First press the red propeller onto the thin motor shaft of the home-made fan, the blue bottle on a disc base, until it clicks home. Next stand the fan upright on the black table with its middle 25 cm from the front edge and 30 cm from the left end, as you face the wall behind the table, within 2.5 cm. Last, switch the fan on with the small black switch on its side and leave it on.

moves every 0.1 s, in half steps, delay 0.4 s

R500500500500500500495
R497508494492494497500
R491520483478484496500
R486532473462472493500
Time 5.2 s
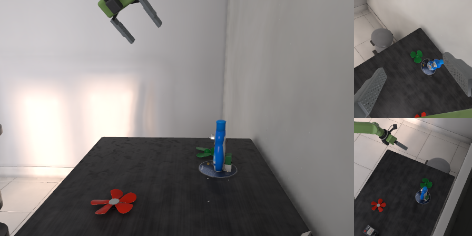C517 R475500463558575531578459453104

R483542464451464492500
R482548458443458491500
R480550456440456493500
R480550458440454495500
R480552458440452497500
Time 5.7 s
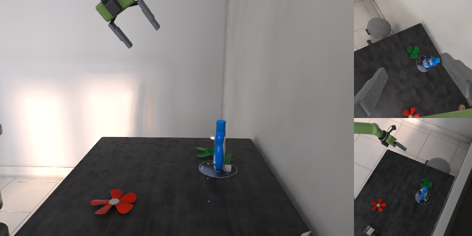C517 R473504460557578526581450470099

R482550458440452499500
R482548458440452499500
R481548460442452501500
R481548460442450503500
R481548460441450507500
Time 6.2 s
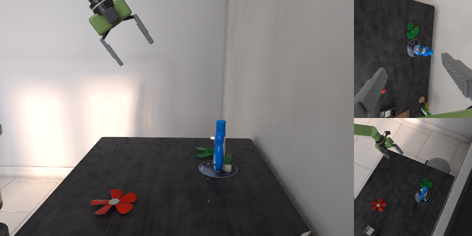C517 R468516450555583507579445528099

R481546460441450507500
R483546460441450509500
R483544462443452509500
R483546464443452513500
R483544464445452513500
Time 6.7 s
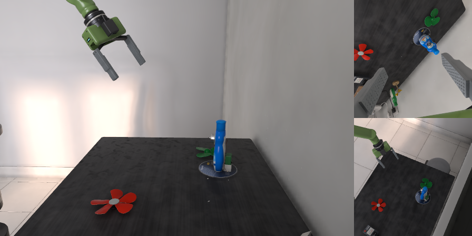C517 R464528440554583489557473577099

R485544465444452515500
R485542465444450517500
R487544465444450519500
R487544465444452521500
R487544465446452521500
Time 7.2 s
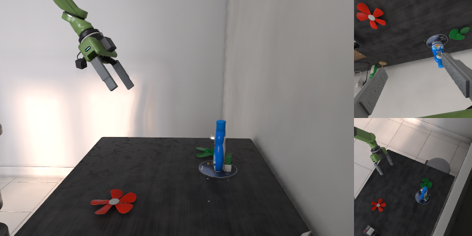C517 R460538431555579473521518596099

R487542467446452523500
R487542467446452523500
R487542467446454525500
R487544467447454528500
R487546465447454530500
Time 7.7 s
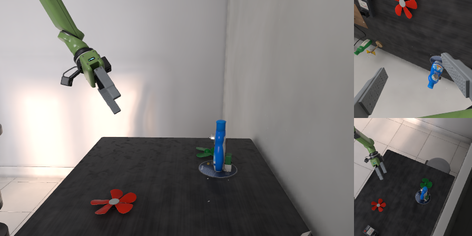C517 R458548424556573462482556581099

R489546467449452530500
R489546467449454532500
R489546467449454534500
R489550465449456534500
R491552463451454536500
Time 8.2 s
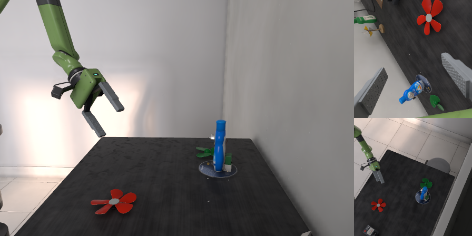C517 R454559415558566452440575530099

R491554463453456538500
R493558463454456540500
R493564461454456542500
R497570460458456543500
R499576460462460543500
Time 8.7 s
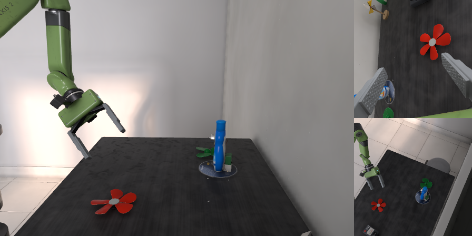C517 R452570407560561448422559479099

R505570466471468536500
R506560474480476526500
R507538485489486515500
hold
R502504498
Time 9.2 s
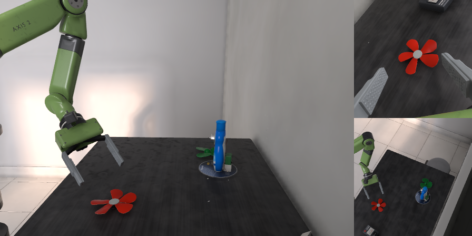C517 R451587397557563447426512434099

hold
hold
R504516494500502500500
R511532491
R511536489500502500500
R509528491
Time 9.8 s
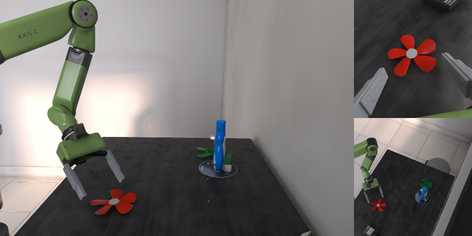C517 R452594394555564447431500427099

R504514494
hold
hold
R500500500500500500468
hold
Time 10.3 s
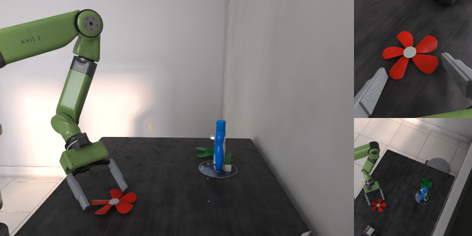C517 R454600392555564447430500428099

hold
hold
hold
hold
hold
hold
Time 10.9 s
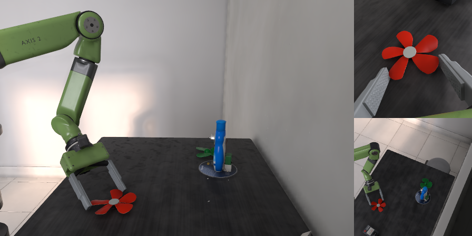C517 R454600392555564447430500428087

R511472511509506491500
R522444524518514479500
R535430541531526469500
R542436552539536461500
R547448556548542458500
R549456558552544456500
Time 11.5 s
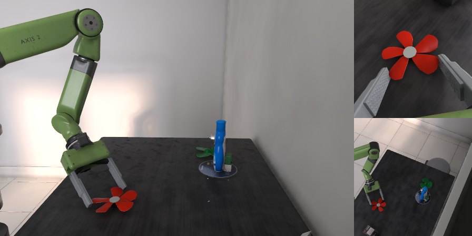C517 R456597393556564447429504430086

R547466556552546458500
R547470556553546462500
R548476554553546464500
R548478552555546467500
R548482552555548469500
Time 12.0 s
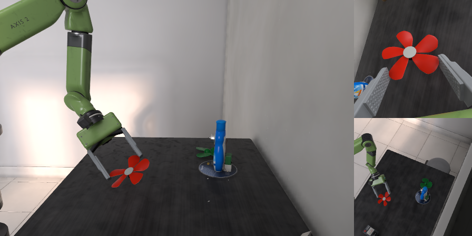C517 R466584406561563452420549464086

R548482552557548469500
R548484552557548471500
R548486552559548473500
R550488552558548475500
R552490553558550475500
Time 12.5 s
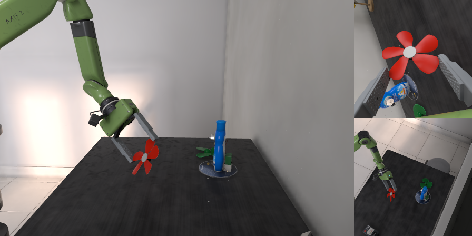C517 R477578418561567457435573522086

R554492553558550477500
R554494551558550477500
R556496551558548479500
R560498551560548479500
R564500548558548481500
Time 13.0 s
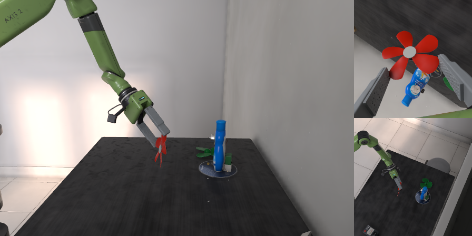C517 R488575431560572465471560575086

R563504542554544485500
R555508533543534488500
R544508522531524491500
R525504510
hold
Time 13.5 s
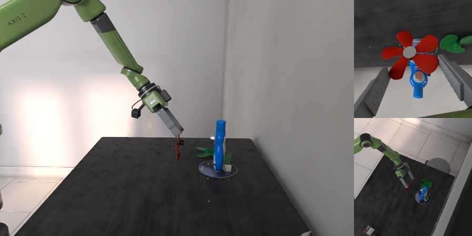C517 R502575443560576476514519597086

R500500500500500498500
hold
R500500500500500500500
hold
hold
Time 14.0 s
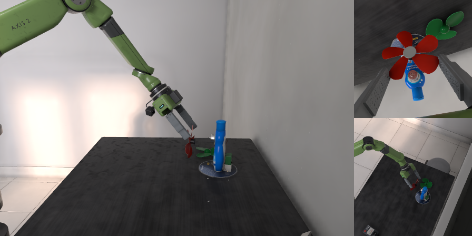C517 R510576446561577482529500596086

hold
R509488491
R520476482
R530470476500498500500
R532476479
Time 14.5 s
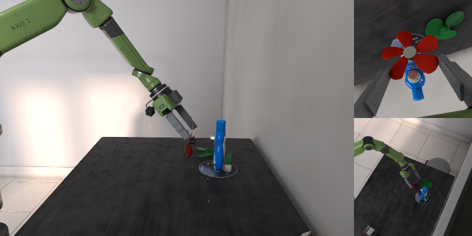C517 R510576446562577482529500596086

R529486484
R527492488
R521498492
R514498495
R508500499
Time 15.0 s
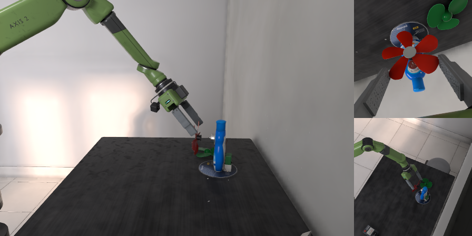C517 R515571443562577482528500596086

hold
hold
hold
hold
hold
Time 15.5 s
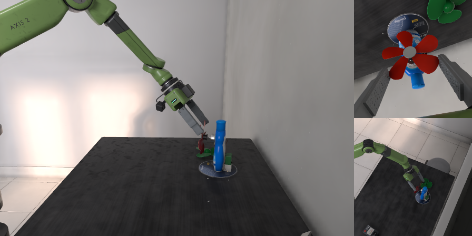C517 R519571441562577482528500596086

hold
R500500496
R503500494
R504498494
hold
R504500498
hold
R504500498
R504498498
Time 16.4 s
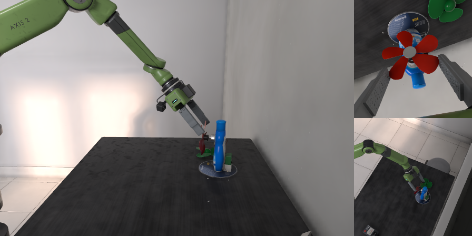C517 R520570440562577482528500596086

R504500498
R504500500
hold
R504498500
R504500498
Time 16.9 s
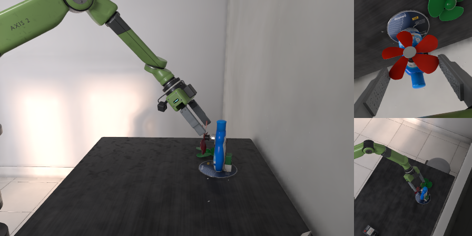C517 R520570440562577482528500596086

hold
R504502498
R504500498
R504500498
hold
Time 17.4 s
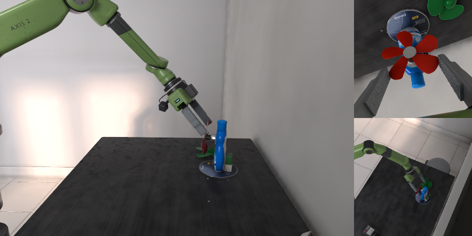C517 R521570440561577482528500596086

hold
hold
R500500500500500500513
hold
hold
hold
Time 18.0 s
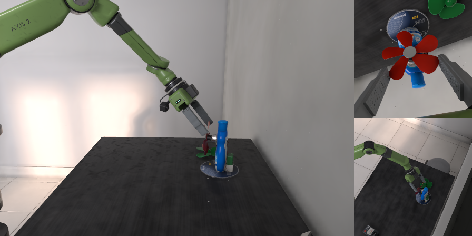C517 R522570440562577482528500596086

R494496501500494502500
R482486502500486504500
R476480500502472504500
R478480494506458503500
R489486487508448503500
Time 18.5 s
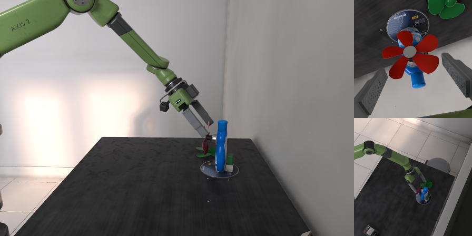C517 R522570440562577482528500596099

R495492484512440501500
R502496482516436499500
R506500478520434500500
R512502479520432496500
R514506477519430494500
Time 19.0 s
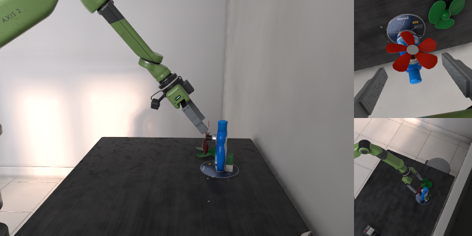C517 R518567439562578503498497600099

R516506479517426489500
R518506481513424485500
R519510484510422481500
R519512488504424476500
R517514489498434476500
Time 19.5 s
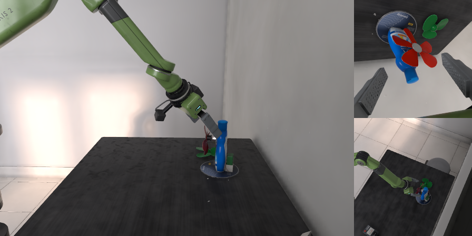C517 R520567433550573547446485583099

R512512497496450480500
R510508501495470486500
R506504503
hold
R500500502
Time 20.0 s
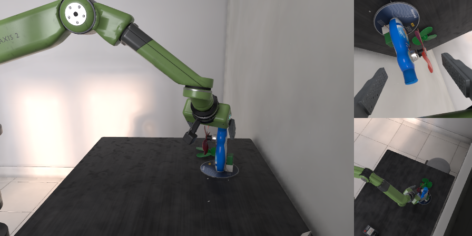C517 R525570430524565572407495536099

hold
R502502504
R504514518
R509528533
R513536541
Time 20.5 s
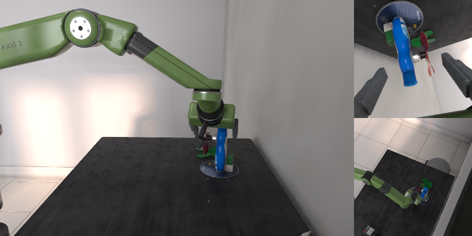C517 R526570430521565573404499528099

R513536539
R509530533
R508522525
R505512514
hold
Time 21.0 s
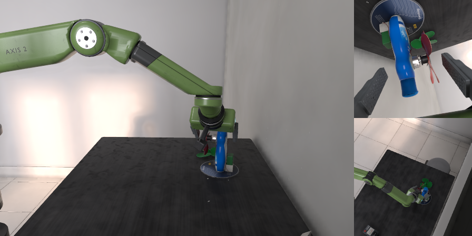C517 R527575436521565573404499528099

hold
R500500498500500500460
R500500498500500500460
R500500498500500500460
R500500500500500500460
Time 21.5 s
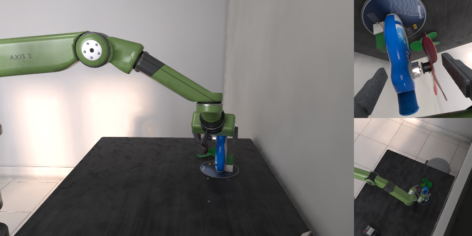C517 R528579441521565573404499528099

R500500500500500500470
hold
hold
hold
hold
R500500500500500500504
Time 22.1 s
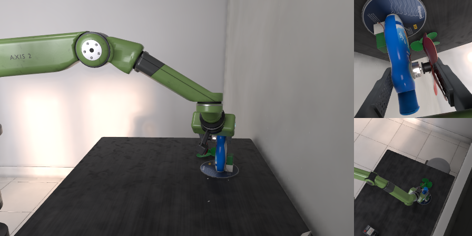C517 R528579440521565573404499528062

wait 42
R482480494500492500500
R461462489500482500500
R427454484500470498500
R399466485500462500500
R381480488500460500500
R374488489500462502500
R370498491500462500500
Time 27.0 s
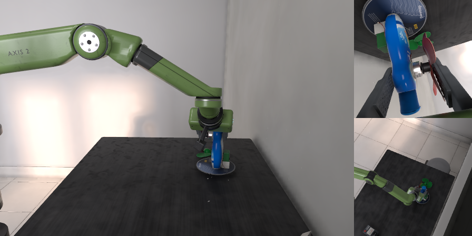C517 R524575439516565574402499521061

R372506493500462500500
R374516493500460500500
R386522494500460502500
R408528494500464502500
R438530497500474502500
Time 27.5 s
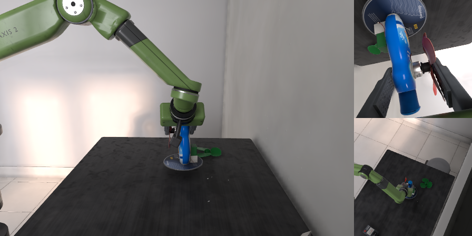C517 R496571436493565576400500491061

R466528499500484500500
R484522501
R496512500
hold
hold
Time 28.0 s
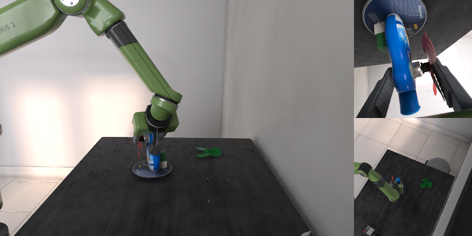C517 R474577435473565571406499465061

hold
R500500500500500500537
hold
hold
hold
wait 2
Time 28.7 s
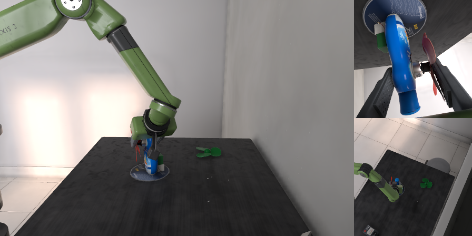C517 R473579435472565571407499464061

R505484490500506498500
R512456475499512492500
R521424466494524477500
R523402468487536461500
R518402481476540448500
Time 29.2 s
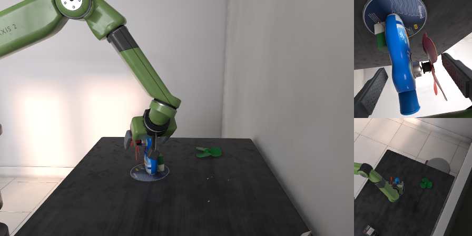C517 R473579435472565571407499463098

R510418499465534443500
R503440516453520442500
R500460526444510445500
R497472530438500449500
R495480534436494454500
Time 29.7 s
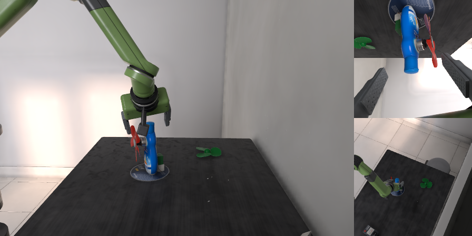C517 R477562429503573568403519483098

R495488534437492460460
R495496532440492471460
R494500528444494479460
R491508529439496485460
R493512534433496484461
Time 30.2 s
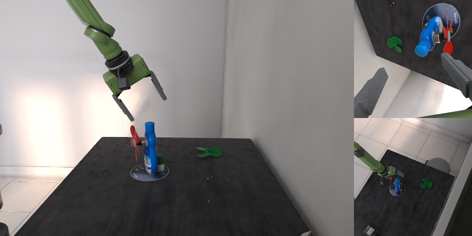C517 R477552435543585531418551474098

R495522536427504490500
R493530536426514496500
R491546531432526502500
R490560525439538509500
R493578513453546514500
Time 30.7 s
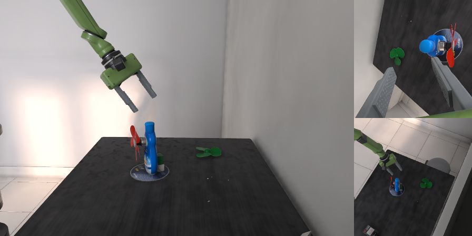C517 R476553442558581492430545444058

R496592504466550517500
R499588494481542514500
R501568490491528509500
R503538492498514504500
hold
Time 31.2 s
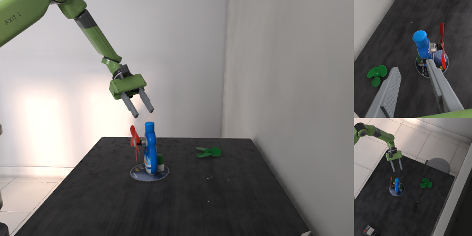C517 R474564450547565441417511446044

R502504500
hold
hold
R505510488
R508518477
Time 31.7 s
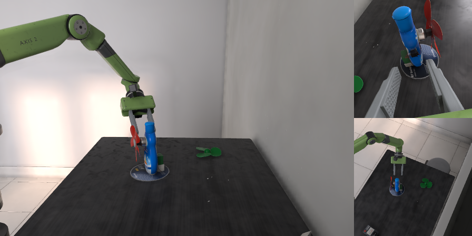C517 R474578448528562426407500465044

R511526467
R509524469
R508522475
R508518479
R508514483
R505512486
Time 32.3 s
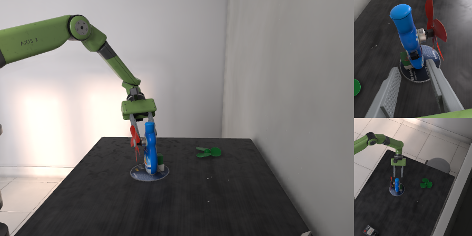C517 R475581445528562427407500464044

hold
R500502496
hold
R500500500500500500479
hold
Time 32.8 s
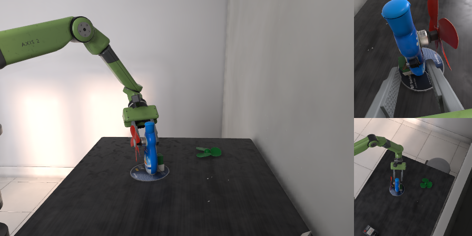C517 R477585440528562427407500464044

hold
hold
hold
hold
hold
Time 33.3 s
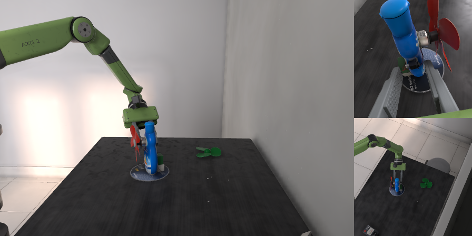C517 R477586439528562427407500464032

hold
hold
hold
hold
hold
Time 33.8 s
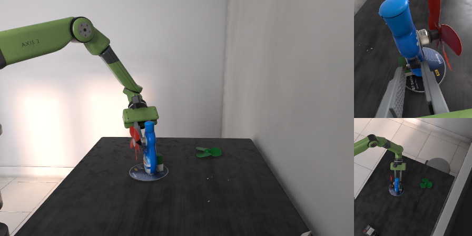C517 R477586439528562427407501464026

hold
hold
hold
hold
hold
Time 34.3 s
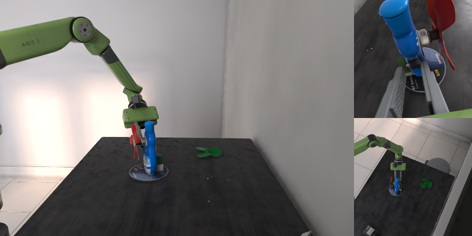C517 R477586439528562427407500464026

hold
hold
hold
hold
hold
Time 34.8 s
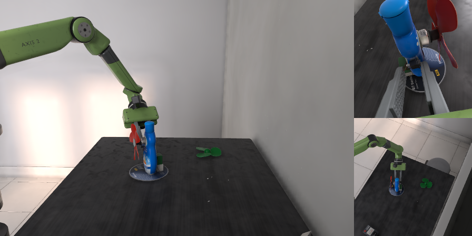C517 R477586439528562427407500464026

hold
hold
hold
hold
hold
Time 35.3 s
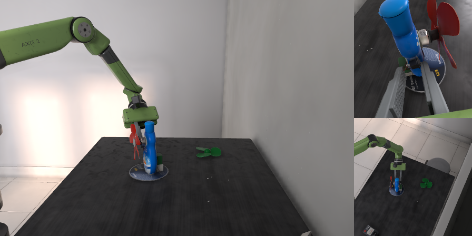C517 R477586439528562427407500464026

hold
hold
hold
R500500500500500502514
hold
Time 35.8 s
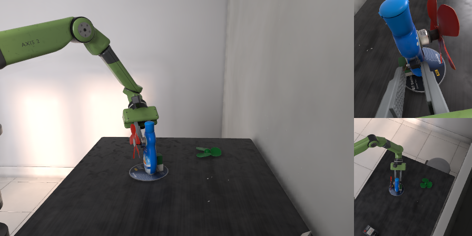C517 R477586439528562427407500464026

hold
hold
hold
hold
R500498502
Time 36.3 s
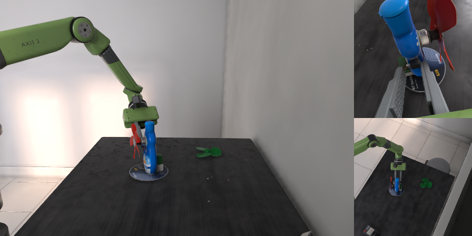C517 R477586439528562427407500464026

R494482520
R484462541
R479440558
R477428562
R479430554
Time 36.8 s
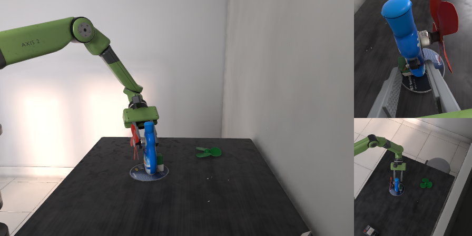C517 R477586439528562427407500464040

R482444541
R490468521
R497486508
hold
R500500500
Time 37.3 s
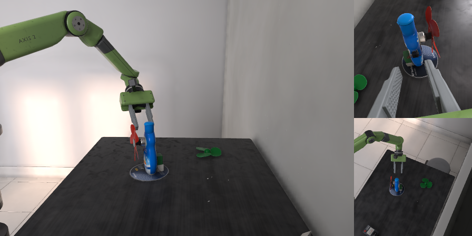C517 R472573451528562427407500464040

hold
hold
hold
hold
hold
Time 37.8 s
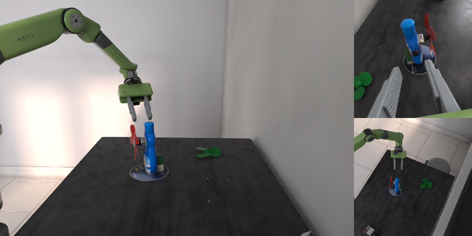C517 R471568454528562427407500464040

hold
hold
hold
hold
hold
